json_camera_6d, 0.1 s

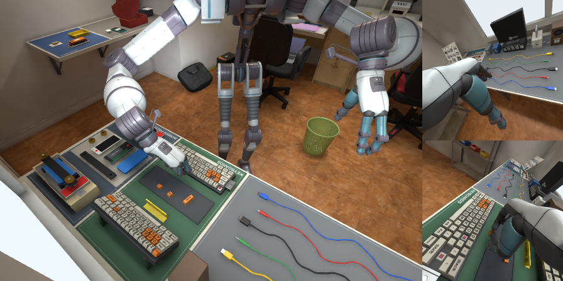R -126 116 846, 6 65 76, 84 38 -39, 1, tips 24 42 133, 27 72 136, 9 55 81. L 403 -27 642, 1 72 70, -8 -70 71, 119, tips 21 14 152, 30 -130 154, 6 -130 154. Base. Camera 722, -1 -72 -70
{"right": {"position": [-0.126, 0.116, 0.846], "rotation": [0.544, -0.659, 0.519, 0.837, 0.383, -0.391], "gripper": 0.001, "thumb": [0.024, 0.042, 0.133], "index": [0.027, 0.072, 0.136], "middle": [0.009, 0.055, 0.081]}, "left": {"position": [0.403, -0.027, 0.642], "rotation": [-0.997, 0.058, -0.051, -0.077, -0.696, 0.714], "gripper": 0.119, "thumb": [0.021, 0.014, 0.152], "index": [0.030, -0.130, 0.154], "middle": [0.006, -0.130, 0.154]}, "base": [0.000, 0.000, 0.000]}

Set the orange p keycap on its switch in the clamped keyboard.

{"right": {"position": [-0.122, 0.083, 0.880], "rotation": [0.647, -0.610, 0.458, 0.758, 0.450, -0.472], "gripper": 0.000, "thumb": [0.025, 0.046, 0.131], "index": [0.028, 0.068, 0.134], "middle": [0.009, 0.055, 0.081]}, "left": {"position": [0.403, -0.027, 0.642], "rotation": [-0.997, 0.059, -0.050, -0.077, -0.695, 0.715], "gripper": 0.119, "thumb": [0.021, 0.014, 0.152], "index": [0.030, -0.130, 0.154], "middle": [0.006, -0.130, 0.154]}, "base": [0.000, 0.000, 0.000]}
